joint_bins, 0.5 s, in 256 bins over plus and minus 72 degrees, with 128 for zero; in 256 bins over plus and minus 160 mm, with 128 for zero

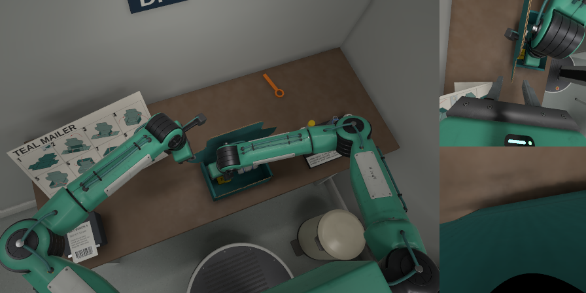R joints 71 23 -101 97 67 -74 79, 528 -40 24, 5 1 -100, 1 -100 -1, 63. L joints 91 34 -94 100 97 -70 -25, 585 66 235, 0 -30 -95, -100 0 0, 43. Torso joints 701. Base. Camera 270 161 1163, 30 -19 -94, -36 -93 8

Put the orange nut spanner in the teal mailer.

141 136 135 145 139 117 130 139 128 128 128 128 128 128 128 101 126 128 128 128
